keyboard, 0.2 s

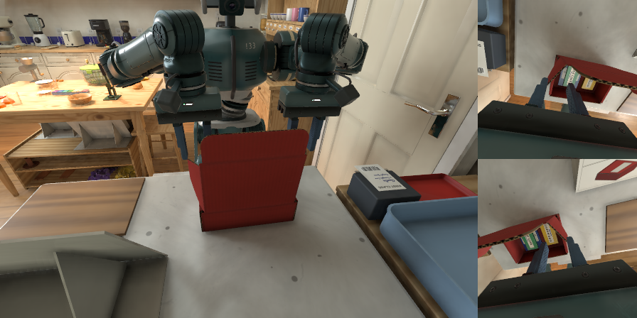R -83 234 390, 3 100 0, -99 3 -13, 37. L 135 237 424, -3 100 0, -99 -2 -14, 37. Base. Camera 448, 0 54 84, 100 -1 0

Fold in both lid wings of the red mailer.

R> a1 r3 x3 L> d1 r4 l1 x3
